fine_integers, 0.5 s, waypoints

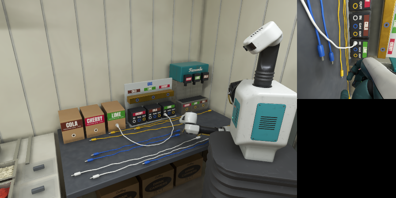R 242 -465 91, -45 -58 -68, 78 -62 1, 12, tips 18 28 106, 18 66 108, 7 44 74, -10 40 66, -21 39 60. Base. Camera 297 786 753, 18 -92 -35, -98 -19 0
24206,-46542,9132,23390,11259,-10147,1179,1767,2821,10647,1777,6621,10755,666,4378,7401,-969,4016,6576,-2145,3880,5969,0,0,0

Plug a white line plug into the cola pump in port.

16847,-44948,4913,25516,8287,-11042,1207,1823,2824,10608,1779,6624,10751,667,4376,7326,-973,4012,6569,-2106,3930,5935,-10,-15,-1
